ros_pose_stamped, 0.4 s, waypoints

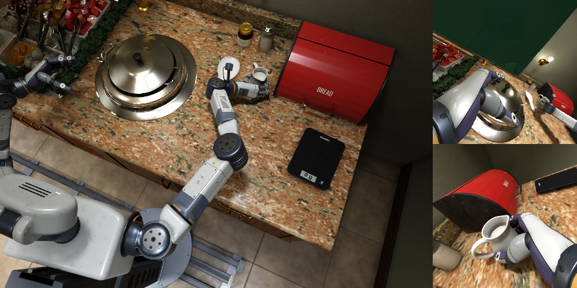R 784 -413 48, 82 -30 -49, -34 -94 0, 64, tips 15 9 125, 21 87 126, 3 90 125, -13 85 122, -28 84 109. L 537 238 263, 23 -92 -32, -97 -22 -8, 96, tips 15 12 123, 21 -106 124, 4 -106 125, -13 -107 122, -28 -104 102. Base. Camera 98 -419 1077, 33 11 -94, 22 -97 -4
right_pose: {position: {x: 0.7843, y: -0.4131, z: 0.0476}, orientation: {x: 0.851, y: -0.149, z: 0.495, w: 0.089}}
right_gripper: {position: 0.0639}
right_thumb: {thumb_x: 0.0155, thumb_y: 0.0092, thumb_z: 0.1246}
right_index: {index_x: 0.0211, index_y: 0.0866, index_z: 0.1255}
right_middle: {middle_x: 0.0035, middle_y: 0.0896, middle_z: 0.1253}
right_ring: {ring_x: -0.0130, ring_y: 0.0853, ring_z: 0.1219}
right_little: {little_x: -0.0277, little_y: 0.0837, little_z: 0.1089}
left_pose: {position: {x: 0.5367, y: 0.2382, z: 0.2626}, orientation: {x: 0.622, y: -0.525, z: 0.473, w: 0.338}}
left_gripper: {position: 0.0960}
left_thumb: {thumb_x: 0.0150, thumb_y: 0.0120, thumb_z: 0.1231}
left_index: {index_x: 0.0211, index_y: -0.1056, index_z: 0.1242}
left_middle: {middle_x: 0.0040, middle_y: -0.1062, middle_z: 0.1253}
left_ring: {ring_x: -0.0126, ring_y: -0.1069, ring_z: 0.1215}
left_little: {little_x: -0.0282, little_y: -0.1044, little_z: 0.1022}
base: {forward: 0.0000, left: 0.0000, turn_left: 0.000}

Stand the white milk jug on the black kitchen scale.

right_pose: {position: {x: 0.7720, y: -0.4155, z: 0.0787}, orientation: {x: 0.850, y: -0.145, z: 0.500, w: 0.084}}
right_gripper: {position: 0.0503}
right_thumb: {thumb_x: 0.0189, thumb_y: 0.0537, thumb_z: 0.1124}
right_index: {index_x: 0.0203, index_y: 0.0610, index_z: 0.1225}
right_middle: {middle_x: 0.0038, middle_y: 0.0749, middle_z: 0.1234}
right_ring: {ring_x: -0.0124, ring_y: 0.0794, ring_z: 0.1216}
right_little: {little_x: -0.0278, little_y: 0.0837, little_z: 0.1089}
left_pose: {position: {x: 0.5370, y: 0.2381, z: 0.2631}, orientation: {x: 0.621, y: -0.525, z: 0.474, w: 0.337}}
base: {forward: 0.0001, left: 0.0003, turn_left: 0.000}
